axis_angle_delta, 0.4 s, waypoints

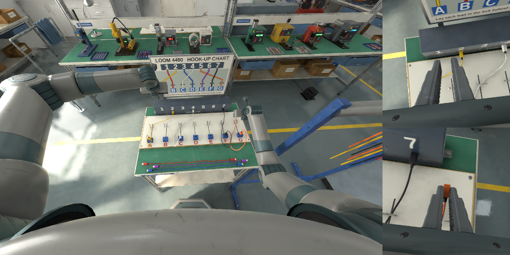R 764 -336 866, 60 4 -80, 7 -100 0, 11. L 733 189 1061, 50 3 -87, 7 -100 0, 19. Base. Head 0 54. Camera 129 0 1594, 58 0 -82, 0 -100 0

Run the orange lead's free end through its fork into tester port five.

right position: 0.7 0.1 -1.2; rotation: 0.03 -1.00 0.02 2.9; gripper: 0.0
left position: 0.0 0.0 0.0; rotation: -0.84 0.51 -0.15 0.1
base: 0.0 0.0 0.0
head: -0.1 0.0
